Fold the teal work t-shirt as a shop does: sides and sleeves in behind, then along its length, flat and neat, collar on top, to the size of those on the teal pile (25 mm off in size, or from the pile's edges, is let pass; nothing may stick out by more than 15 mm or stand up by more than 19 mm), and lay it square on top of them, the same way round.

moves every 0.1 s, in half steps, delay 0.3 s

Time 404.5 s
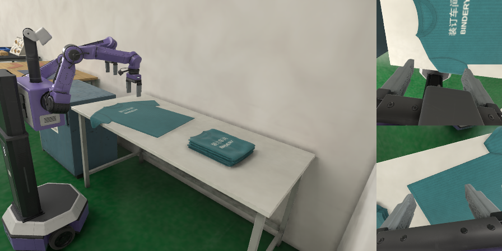C523 R425612621500600500425500566094e354550576 L363600709500600500575500434094e294578674

hold
B500500498
B500500492
B500500483
B500500474
R501500496 B500500465
L503500497 B500500458
B500500451
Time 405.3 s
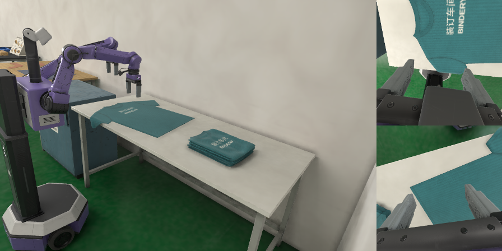C523 R426612615500600500428500570094e354550573 L368600705500600500572500431094e297578673

R500500498 B500500444
B500500437
B500500432
R499500498 L500498498 B500500427
R499500498 L500498498 B500500423
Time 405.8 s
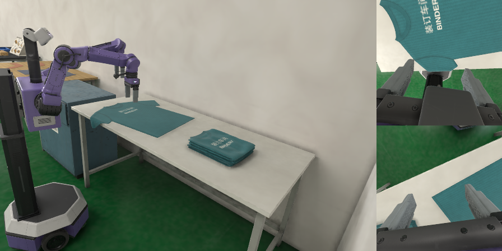C523 R428612586500600500443500582094e349550558 L388600686500600500558500418094e313578668

B500500420
B500500418
B500500416
R498498500 B500500415
B500500416
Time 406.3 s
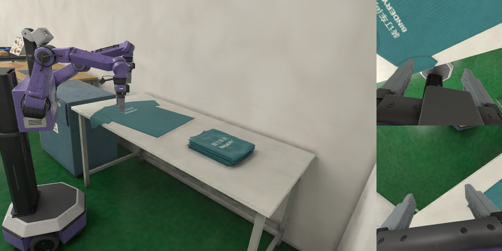C523 R420612543500600500468500595094e337550539 L411600650500600500532500405094e334579654

B500500417
B500500419
B500500422
B500500426
B500500430
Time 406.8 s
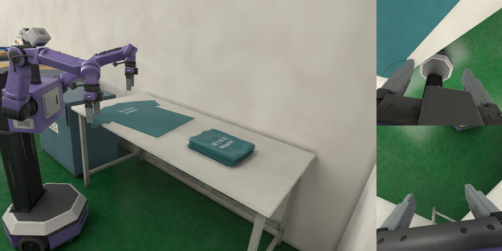C523 R399612501500600500499500600094e318550523 L422600606500600500502500400094e350579633

B500500435
L500500502 B500500442
R501500502 B500500449
B500500456
B500500463
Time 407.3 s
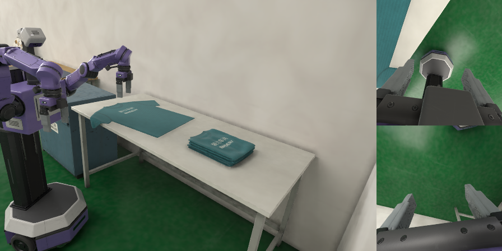C523 R372612473500600500524500597094e299550514 L421600569500600500477500403094e359579613

B500500471
L501498502 B500500480
R501498502 L501500504 B500500489
R503498503
L501500504
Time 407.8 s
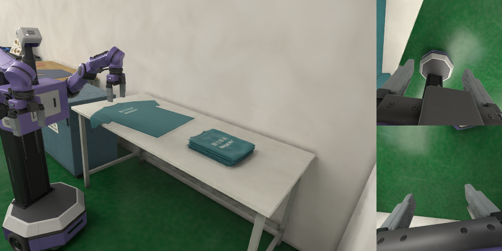C523 R357612462500600500536500593094e290550512 L417600551500600500465500406094e361579603

hold
hold
hold
B502500500
B510500500
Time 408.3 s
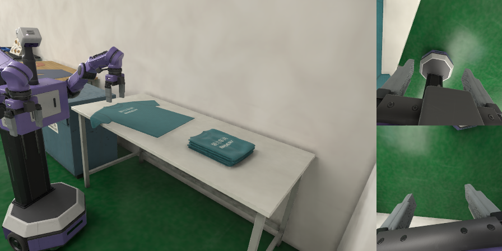C523 R357612462500600500536500593094e289550512 L417600550500600500464500407094e361578603

B522500500
B534500501
B545500501
B555500502
B561500502
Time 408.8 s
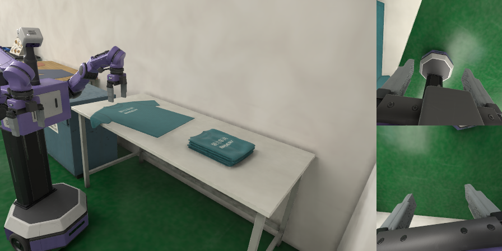C523 R364611459501600500536500593094e297550509 L424599548501600500464500407094e368578600

B564500502
B564500502
B562500502
B556500502
B548500501
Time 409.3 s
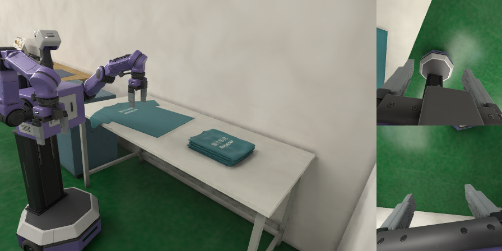C523 R395612448500600500536500593094e327550498 L455600537500600500465500407094e398578589

B538500501
B527500501
B513500501
B503500502
B499500508
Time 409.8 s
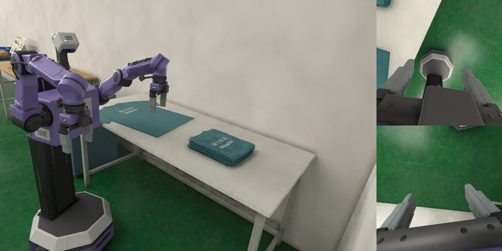C523 R418612440500600500535500594094e350550489 L478601529500600500465500406094e420578582

B499500517
B500500526
R508502502 B500500534
L503502503 B500500542
B500500549
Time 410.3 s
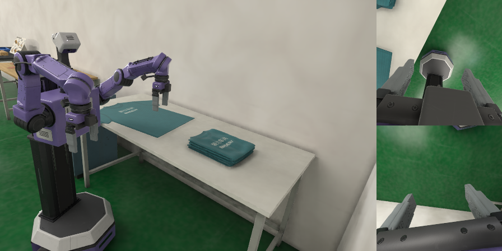C523 R423611443500600500531500595094e354550490 L479600535500600500469500405094e420578585

B500500556
L499500504 B500500562
R501500502 B500500567
B500500572
L500498502 B500500576
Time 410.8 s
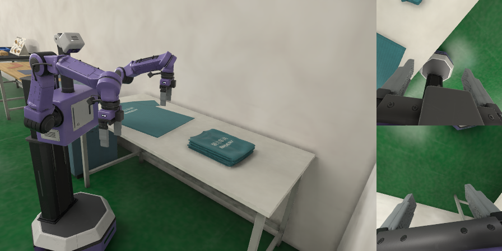C523 R446612462500600500513500599094e369550495 L483600563500600500488500401094e415577601

R500498502 B500500580
B500500582
B500500584
B500500585
B500500585
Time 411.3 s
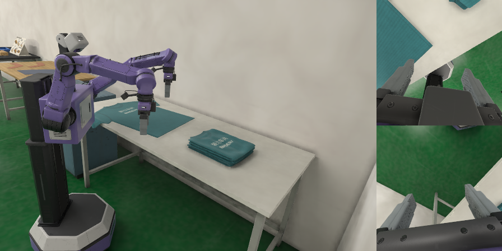C523 R471612498500600500484500599094e388550507 L478600605500600500516500401094e402577622

L498500501 B500500584
B500500582
B500500579
B500500576
B500500572
